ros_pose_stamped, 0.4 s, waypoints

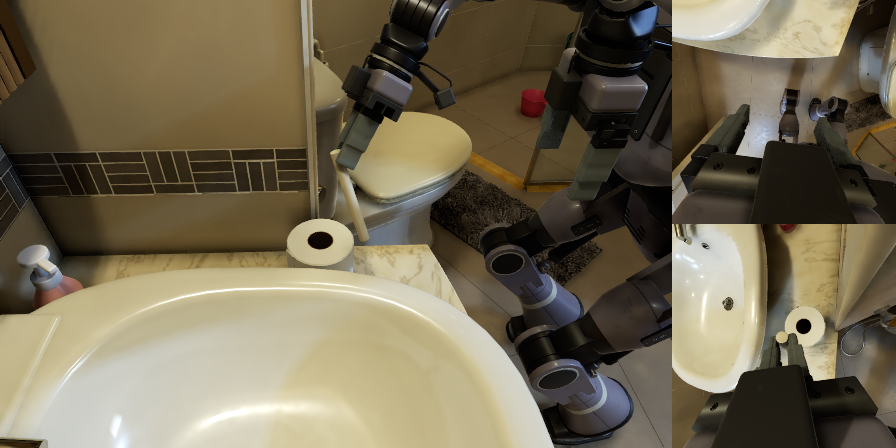R 585 146 251, 47 38 -80, 22 -92 -32, 14. L 325 240 300, 0 0 -100, 0 -100 0, 94. Camera 616 700 630, -2 -74 -68, -100 3 0
right_pose: {position: {x: 0.5848, y: 0.1464, z: 0.2515}, orientation: {x: -0.946, y: -0.065, z: -0.259, w: 0.185}}
right_gripper: {position: 0.0144}
left_pose: {position: {x: 0.3249, y: 0.2403, z: 0.3000}, orientation: {x: 1.000, y: 0.001, z: 0.001, w: 0.001}}
left_gripper: {position: 0.0940}

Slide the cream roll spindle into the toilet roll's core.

right_pose: {position: {x: 0.5998, y: 0.1525, z: 0.2577}, orientation: {x: -0.914, y: -0.194, z: -0.326, w: 0.144}}
right_gripper: {position: 0.0000}
left_pose: {position: {x: 0.3248, y: 0.2401, z: 0.3007}, orientation: {x: 1.000, y: 0.001, z: 0.001, w: 0.001}}
